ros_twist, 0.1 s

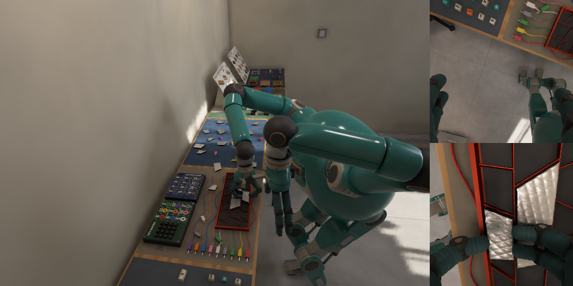R 392 62 17, 1 -1 -100, 97 -26 1, 23, tips 0 -21 129, 12 19 130, -12 19 130. L 368 378 266, 0 0 -100, 0 -100 0, 126, tips 0 75 145, 12 -74 147, -12 -74 147. Base. Camera 535 865 786, -4 -85 -52, -99 9 -8

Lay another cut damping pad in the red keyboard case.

right_twist: {linear: {x: 0.000, y: 0.000, z: 0.000}, angular: {x: 0.00, y: 0.00, z: 0.00}}
right_gripper: {position: 0.025}
right_thumb: {thumb_x: 0.000, thumb_y: -0.015, thumb_z: 0.000}
right_index: {index_x: 0.000, index_y: 0.015, index_z: 0.000}
right_middle: {middle_x: 0.000, middle_y: 0.015, middle_z: 0.000}
left_twist: {linear: {x: 0.000, y: 0.000, z: 0.000}, angular: {x: 0.00, y: 0.00, z: 0.00}}
left_gripper: {position: 0.126}
left_thumb: {thumb_x: 0.000, thumb_y: 0.000, thumb_z: 0.000}
left_index: {index_x: 0.000, index_y: 0.000, index_z: 0.000}
left_middle: {middle_x: 0.000, middle_y: 0.000, middle_z: 0.000}
cmd_vel: {linear: {x: 0.000, y: 0.000}, angular: {z: 0.00}}
